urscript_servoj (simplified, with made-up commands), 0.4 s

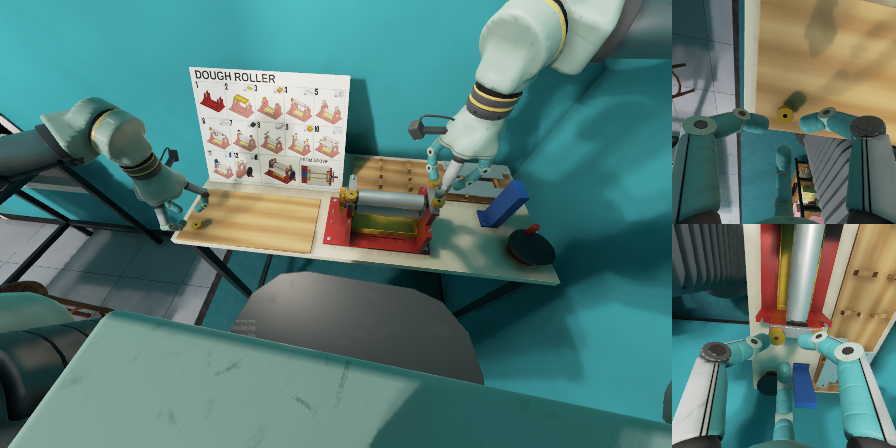R joints 120 33 -109 110 -97 97 -116, 445 -142 194, 0 0 -100, 93 -37 0, 37, tips 0 -26 147, 23 13 147, -22 13 147. L joints 111 82 -117 118 -122 101 -43, 361 441 61, 0 0 -100, 68 -73 0, 38, tips 0 27 132, 23 -13 133, -24 -14 133. Torso joints 311. Base. Camera 95 14 514, 56 10 -82, 18 -98 0
right: servoj([2.0883, 0.5844, -1.8965, 1.9248, -1.6949, 1.6882, -2.0327])
right: rq_move(189)
right: set_thumb([0.000, -0.026, 0.147])
right: set_index([0.023, 0.013, 0.147])
right: set_middle([-0.022, 0.013, 0.147])
left: servoj([1.9407, 1.4385, -2.0377, 2.0680, -2.1206, 1.7542, -0.7447])
left: rq_move(187)
left: set_thumb([0.000, 0.027, 0.132])
left: set_index([0.023, -0.013, 0.133])
left: set_middle([-0.024, -0.014, 0.133])
set_torso([0.311])
set_base([0.000, 0.000, 0.0000])

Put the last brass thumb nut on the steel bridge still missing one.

right: servoj([2.1095, 0.5890, -1.9086, 1.9513, -1.6750, 1.6714, -2.7029])
right: rq_move(190)
right: set_index([0.023, 0.014, 0.147])
right: set_middle([-0.023, 0.013, 0.147])
left: rq_move(186)
set_base([0.000, 0.000, 0.0001])
